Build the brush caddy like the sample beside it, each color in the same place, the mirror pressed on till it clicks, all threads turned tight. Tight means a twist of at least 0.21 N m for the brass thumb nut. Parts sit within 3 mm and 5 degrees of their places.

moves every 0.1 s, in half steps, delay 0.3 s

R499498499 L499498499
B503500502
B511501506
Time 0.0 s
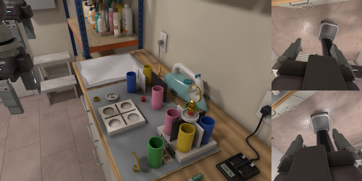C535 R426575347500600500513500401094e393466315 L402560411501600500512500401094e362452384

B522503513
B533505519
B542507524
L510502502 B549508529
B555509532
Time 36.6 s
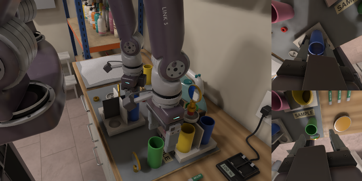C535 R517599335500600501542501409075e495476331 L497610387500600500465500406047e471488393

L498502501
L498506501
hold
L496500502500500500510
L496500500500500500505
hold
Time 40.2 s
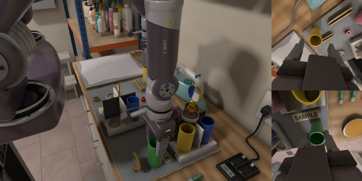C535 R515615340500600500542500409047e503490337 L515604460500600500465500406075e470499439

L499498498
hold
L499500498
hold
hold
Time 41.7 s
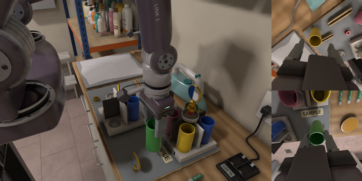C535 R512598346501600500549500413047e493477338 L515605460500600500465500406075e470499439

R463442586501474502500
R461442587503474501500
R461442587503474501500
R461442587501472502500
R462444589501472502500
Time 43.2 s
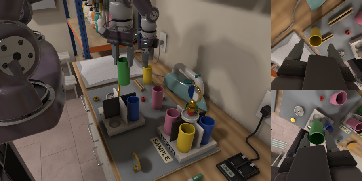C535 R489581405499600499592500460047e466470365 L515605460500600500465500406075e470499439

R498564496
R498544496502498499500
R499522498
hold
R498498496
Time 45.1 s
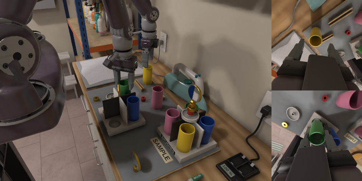C535 R489604405500600500594500465047e472486376 L515605460500600500465500406075e470499439

R498508496
R498506496
hold
hold
hold
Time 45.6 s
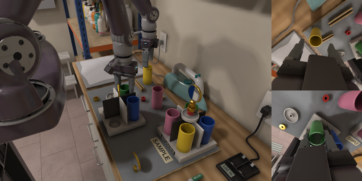C535 R489609405500600500594500465047e473490378 L515605460500600500465500406075e470499439

R499500498
R499504498
R498504496
R498502496501500502510
R499500498501500502505
R499498498 L499500498500500500487
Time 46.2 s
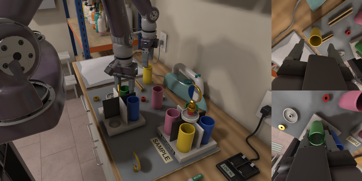C535 R489611405500600500594500465047e474491379 L515605460500600500465500406075e470499439

R499488498 L501518502
R499480498 L502536504
R499472498 L499542503
R499464498 L498538501
R498446496500498500500 L499524498
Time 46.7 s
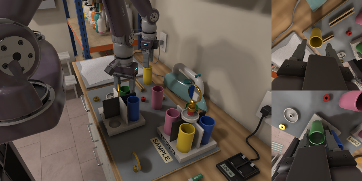C535 R489609405499600501594501465052e474491378 L516608460500600499465499406062e471501439

R499426494499494498500 L498510496502500499460
R503416479499492498500 L498504496502500499460
R504420460500490500500 L498500496502500499460
R509446435498480501500 L498498496500500500490
R515478414498470501497 L499498498500500500490
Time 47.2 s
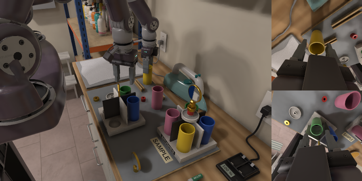C535 R489595405500600501595500467052e471481373 L516615461500600500465500406047e472508440

R514506401498466501500 L502498499500500500490
R515524393498468501500
R515532393499470498500 L499500498
R514536392499470498500
R514536390497472499500
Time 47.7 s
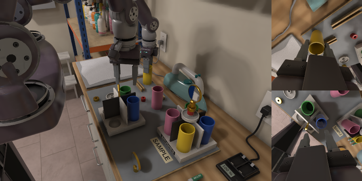C535 R492587384499600501600501490049e471470359 L516615461499600500465500406047e472508440

R514536392497472499497
R515536393500470500500
R514536394500472500500
R512534400499472498500e533530436 Le500502500
R508536410499474498500e527534439 Le500502500
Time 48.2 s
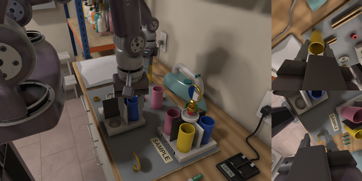C535 R497598355499600501598500518046e481472348 L516615461500600500465500406047e472508440

R505540439500482500500e531538460 Le500502500
R501540470e521540480 Le501500502
R500524491500496500500e500526491 Le501500502
hold
hold
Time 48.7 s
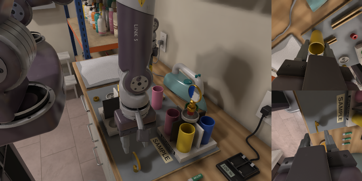C535 R499608333499600500593501538046e492481333 L516615461500600500465500406047e472508440

hold
hold
hold
R500500500
hold
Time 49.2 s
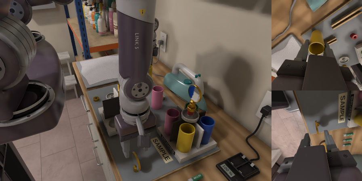C535 R500610333500600500592500539046e492484332 L516615461500600500465500406047e473508440

R498498501
hold
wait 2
L499484498
L499464498
L497440499
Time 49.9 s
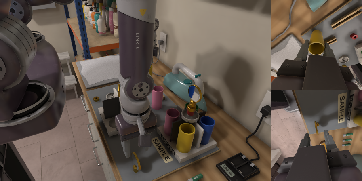C535 R500610333500600500592500539046e492484332 L516615461500600500465500406047e473508440

L497422499
L495404494
L491394482
L483398462
L473410442
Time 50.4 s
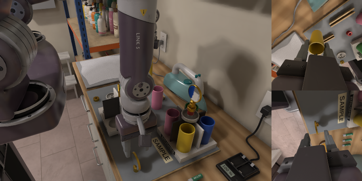C535 R500610333500600500592500539046e492484332 L516604461500600500465500406047e470499439

L465430422
L458450409
L455462402
L453468398
L453472398
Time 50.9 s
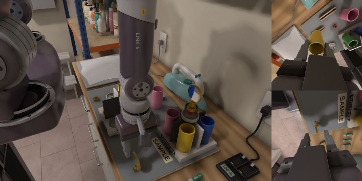C535 R500610333500600500592500539046e492484332 L510579448501600501465501406047e460477429

L453472398
L453472398498502501500
L453472398
L453472398
L453474398
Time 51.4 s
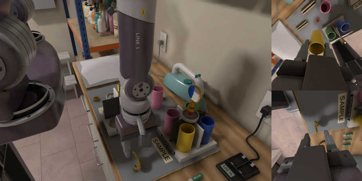C535 R500610333500600500592500539046e492484332 L498571421500600501465501406047e450464414

L455480397498500501500
L456492401
L459518415
L468546433
L478568457
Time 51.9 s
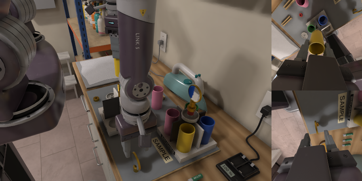C535 R500610333500600500592500539046e492484332 L486564394501600501465501406047e438457401

L486582478
L494588492
L496588497
L496586500
L496582500
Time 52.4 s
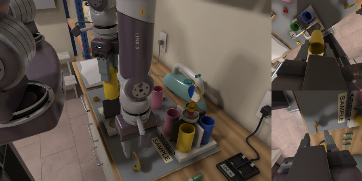C535 R500610333500600500592500539046e492484332 L479578378500600500465500406047e445462391

L496566500
L496546502
L496522502
hold
hold
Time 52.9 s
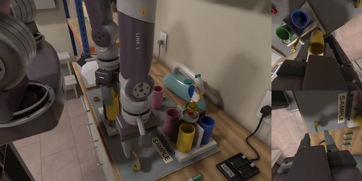C535 R500610333500600500592500539046e492484332 L479601378500600500465500406047e459477386

hold
L498500501
L498510501
L500526504
L500528504
L497518504
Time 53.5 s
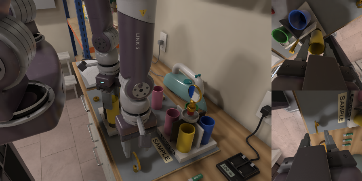C535 R500610333500600500592500539046e492484332 L479604378500600500465500406047e461480385

L496510502
L496508500
L497506499
hold
hold
